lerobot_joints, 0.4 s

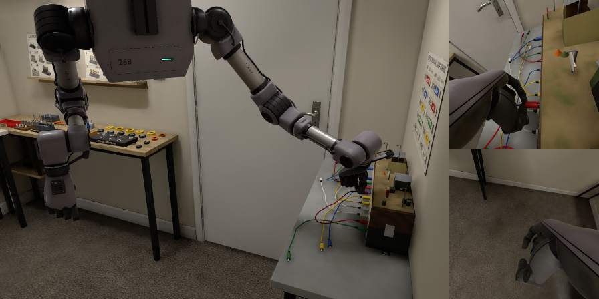R joints -52 1 136 -1 -76 -1, 88 -279 137, -49 -4 -87, 87 1 -49, 10, tips 15 29 108, 22 64 110, 5 43 74, -11 40 66, -27 38 59. L joints 9 35 63 16 -96 153, 324 633 95, 21 8 -97, 94 -28 18, 0, tips 13 -40 108, 21 -54 111, 5 -45 63, -12 -42 56, -28 -40 51. Torso joints 792. Base. Camera 1051 -176 646, -86 36 -35, 40 92 -3
{"right_j1.pos": -52.0, "right_j2.pos": 0.9, "right_j3.pos": 136.1, "right_j4.pos": -0.9, "right_j5.pos": -76.1, "right_j6.pos": -0.8, "right_grip.pos": 11, "right_thumb_x.pos": 15.4, "right_thumb_y.pos": 28.9, "right_thumb_z.pos": 108.4, "right_index_x.pos": 22.5, "right_index_y.pos": 64.5, "right_index_z.pos": 109.6, "right_middle_x.pos": 5.0, "right_middle_y.pos": 43.5, "right_middle_z.pos": 74.3, "right_ring_x.pos": -11.3, "right_ring_y.pos": 39.8, "right_ring_z.pos": 66.2, "right_little_x.pos": -27.1, "right_little_y.pos": 37.7, "right_little_z.pos": 59.1, "left_j1.pos": 8.5, "left_j2.pos": 34.9, "left_j3.pos": 62.8, "left_j4.pos": 16.0, "left_j5.pos": -95.9, "left_j6.pos": 152.6, "left_grip.pos": 0, "left_thumb_x.pos": 13.5, "left_thumb_y.pos": -39.8, "left_thumb_z.pos": 107.5, "left_index_x.pos": 21.4, "left_index_y.pos": -53.9, "left_index_z.pos": 110.6, "left_middle_x.pos": 5.0, "left_middle_y.pos": -45.1, "left_middle_z.pos": 63.1, "left_ring_x.pos": -11.7, "left_ring_y.pos": -42.3, "left_ring_z.pos": 56.2, "left_little_x.pos": -27.7, "left_little_y.pos": -40.1, "left_little_z.pos": 51.5, "t1.pos": 792.1, "forward.pos": 0.0, "left.pos": 0.0, "turn_left.pos": 0.0}

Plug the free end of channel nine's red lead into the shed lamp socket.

{"right_j1.pos": -52.0, "right_j2.pos": 1.0, "right_j3.pos": 136.1, "right_j4.pos": -0.8, "right_j5.pos": -76.1, "right_j6.pos": -0.8, "right_grip.pos": 11, "right_thumb_x.pos": 15.0, "right_thumb_y.pos": 28.8, "right_thumb_z.pos": 108.5, "right_index_x.pos": 22.4, "right_index_y.pos": 64.7, "right_index_z.pos": 109.6, "right_middle_x.pos": 5.0, "right_middle_y.pos": 43.4, "right_middle_z.pos": 73.8, "right_ring_x.pos": -11.3, "right_ring_y.pos": 39.8, "right_ring_z.pos": 66.3, "right_little_x.pos": -26.7, "right_little_y.pos": 37.8, "right_little_z.pos": 59.2, "left_j1.pos": 6.3, "left_j2.pos": 35.1, "left_j3.pos": 65.7, "left_j4.pos": 16.8, "left_j5.pos": -96.4, "left_j6.pos": 153.9, "left_grip.pos": 0, "left_thumb_x.pos": 16.5, "left_thumb_y.pos": -47.8, "left_thumb_z.pos": 103.5, "left_index_x.pos": 20.4, "left_index_y.pos": -42.9, "left_index_z.pos": 103.6, "left_middle_x.pos": 5.0, "left_middle_y.pos": -45.1, "left_middle_z.pos": 62.8, "left_ring_x.pos": -11.7, "left_ring_y.pos": -42.4, "left_ring_z.pos": 55.9, "left_little_x.pos": -27.5, "left_little_y.pos": -39.9, "left_little_z.pos": 51.2, "t1.pos": 792.1, "forward.pos": 0.0, "left.pos": 0.3, "turn_left.pos": 0.0}
